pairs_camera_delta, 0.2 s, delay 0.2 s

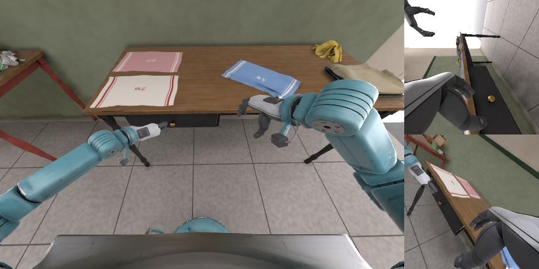R 148 -35 426, -7 45 89, -40 -83 39, 72, tips 15 3 124, 21 91 126, 4 90 125. L -209 -28 611, -8 -22 97, -96 29 -2, 55, tips 15 -12 124, 21 -82 125, 4 -82 125. Base. Head 0 55. Camera 1279, 0 -57 -82

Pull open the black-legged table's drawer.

R: position x=+0 y=+0 z=+0 grip=-1 thumb thumb_x=+0 thumb_y=-1 thumb_z=+1 index index_x=+0 index_y=+0 index_z=+0 middle middle_x=+0 middle_y=+0 middle_z=+0 | L: position x=+39 y=+4 z=+49 rotation rx=+10.2 ry=-1.0 rz=+12.4 grip=+1 thumb thumb_x=+0 thumb_y=-1 thumb_z=+0 index index_x=+0 index_y=+0 index_z=+0 middle middle_x=+0 middle_y=+0 middle_z=+0 | base forward=+0 left=+0 turn_left=+0.0
